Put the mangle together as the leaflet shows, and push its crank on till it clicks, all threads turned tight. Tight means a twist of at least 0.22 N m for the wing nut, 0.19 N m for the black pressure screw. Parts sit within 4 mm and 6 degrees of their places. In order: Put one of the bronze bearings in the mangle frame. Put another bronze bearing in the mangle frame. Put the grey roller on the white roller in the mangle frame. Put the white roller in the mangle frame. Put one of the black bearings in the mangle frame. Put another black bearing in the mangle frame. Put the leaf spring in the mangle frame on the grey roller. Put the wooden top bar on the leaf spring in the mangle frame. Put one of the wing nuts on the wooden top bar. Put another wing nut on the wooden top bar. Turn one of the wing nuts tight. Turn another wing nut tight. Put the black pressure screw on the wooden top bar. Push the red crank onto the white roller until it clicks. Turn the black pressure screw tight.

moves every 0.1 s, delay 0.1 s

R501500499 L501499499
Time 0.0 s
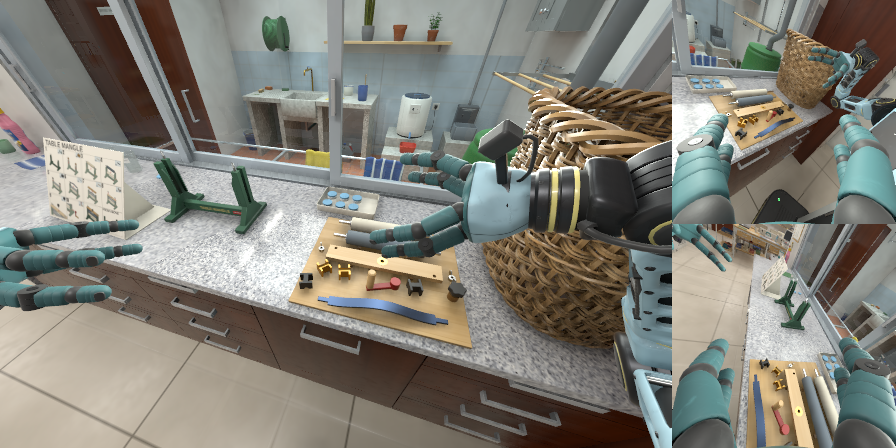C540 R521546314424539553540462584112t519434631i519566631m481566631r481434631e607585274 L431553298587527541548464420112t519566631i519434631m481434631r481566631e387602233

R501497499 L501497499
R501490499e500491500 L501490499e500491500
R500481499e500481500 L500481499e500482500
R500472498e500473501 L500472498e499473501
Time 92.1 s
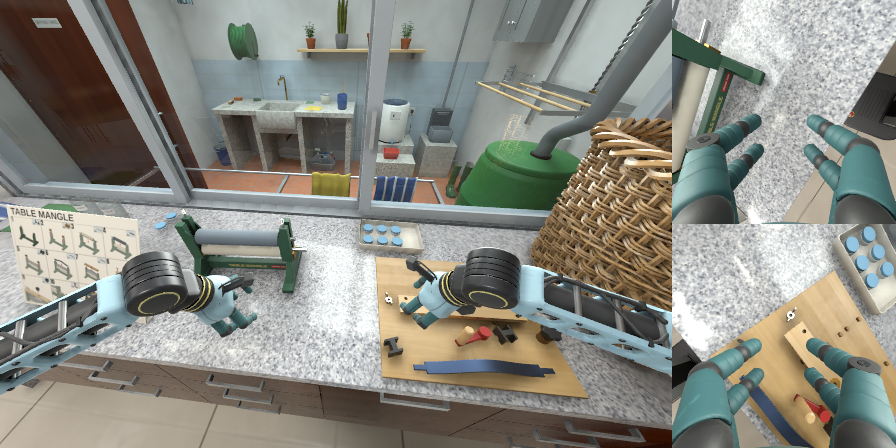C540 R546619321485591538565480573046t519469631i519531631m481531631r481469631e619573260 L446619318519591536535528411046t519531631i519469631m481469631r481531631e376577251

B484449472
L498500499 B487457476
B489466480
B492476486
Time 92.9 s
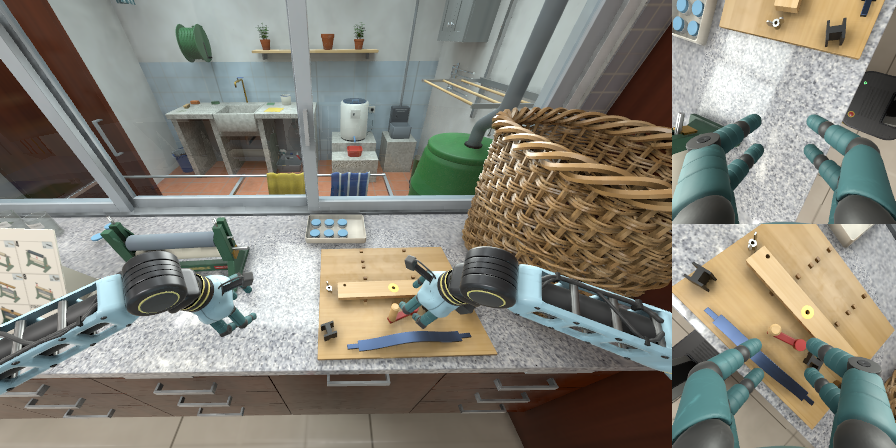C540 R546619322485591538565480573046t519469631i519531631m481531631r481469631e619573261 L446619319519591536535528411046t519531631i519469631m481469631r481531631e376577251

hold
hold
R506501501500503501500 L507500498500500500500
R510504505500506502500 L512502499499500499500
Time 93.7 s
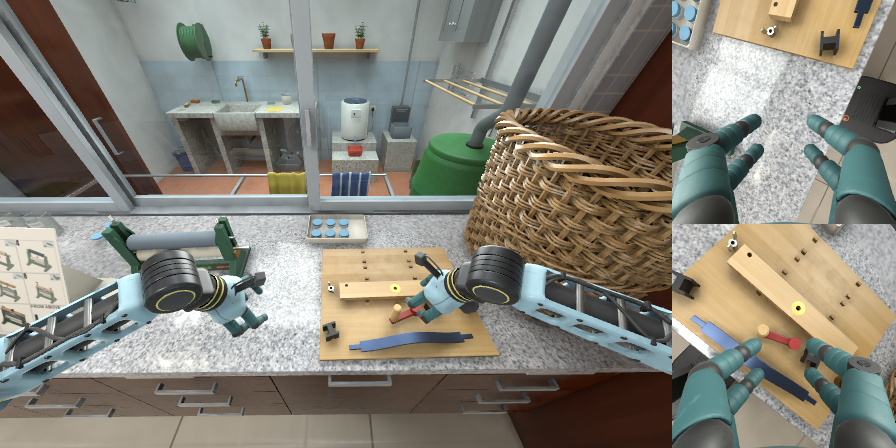C540 R554623326486591539578486561046t519469631i519531631m481531631r481469631e621572257 L455621319523592532535523409046t519531631i519469631m481469631r481531631e382586257

R542519525498529510500 L563512501492502493500
R539518523498527510500 L568514501492502492500
R531514519499522508500 L568514500492502491500
R523510514499517506500 L564513500493502491500
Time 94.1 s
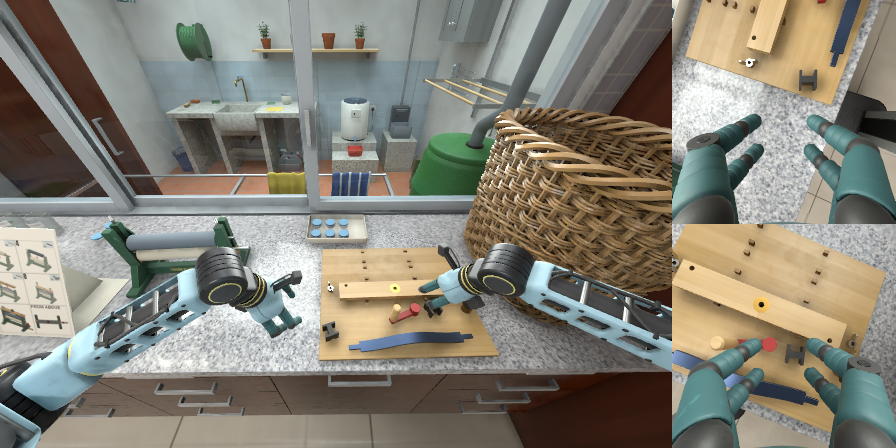C540 R566629334488591540594497535046t519469631i519531631m481531631r481469631e622571254 L476626319531592523534511407046t519531631i519469631m481469631r481531631e396597269

R514506508500511503500 L556511499493502492500
R507503503500506502500 L546509499495502494500
L534507499496501495500
L524505499497501496500
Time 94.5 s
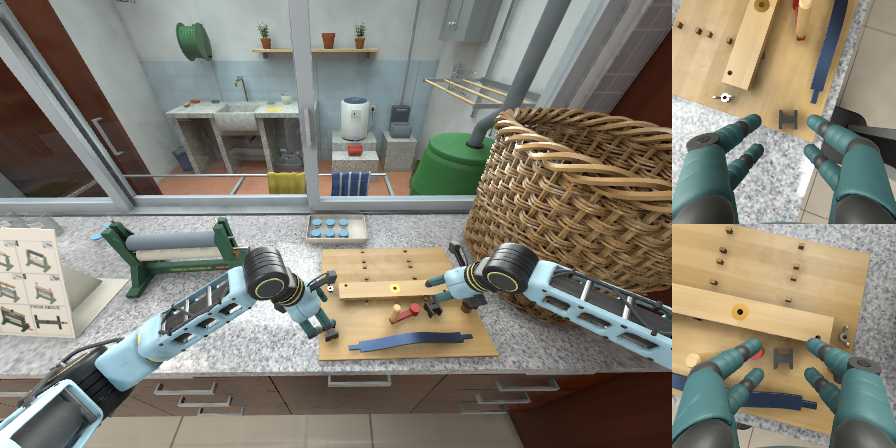C540 R570631336489590541597501525046t519469631i519531631m481531631r481469631e622571253 L493630319538591515533502406046t519531631i519469631m481469631r481531631e408603275

L513503499
hold
hold
hold
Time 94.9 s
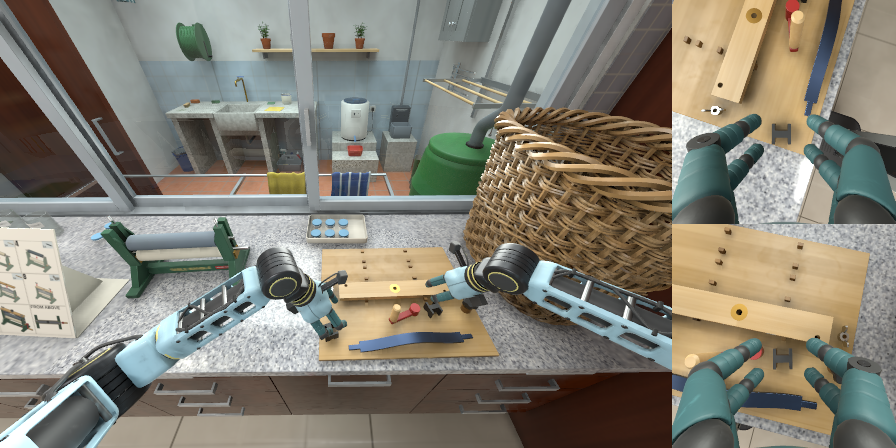C540 R570631336489590541597501525046t519469631i519531631m481531631r481469631e622571254 L496630319540591513533500405046t519531631i519469631m481469631r481531631e411604276

hold
hold
hold
R498499499 L498499500
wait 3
R499499499
hold
hold
R499505499 L499506499
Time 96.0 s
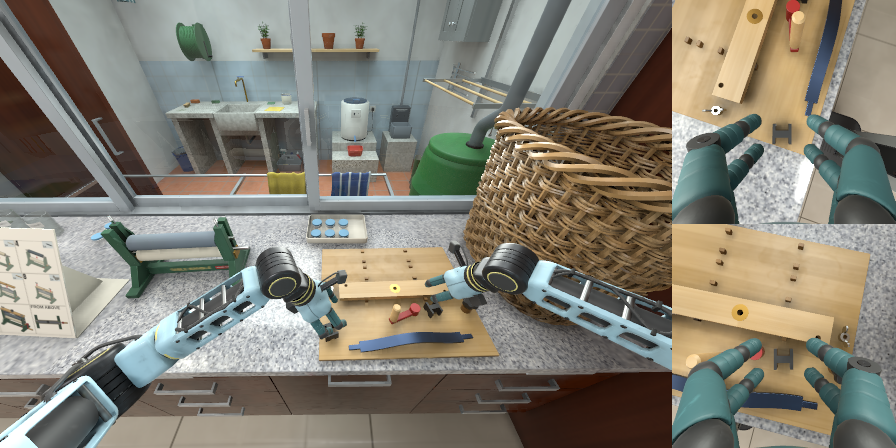C540 R569631337489590541597501525046t519469631i519531631m481531631r481469631e622571254 L496630319540591514533500405046t519531631i519469631m481469631r481531631e411604276

R499512499 L499513500
R498524499500500499500 L499525501
R498533499 L499534501
R498537498 L499538501e499507491
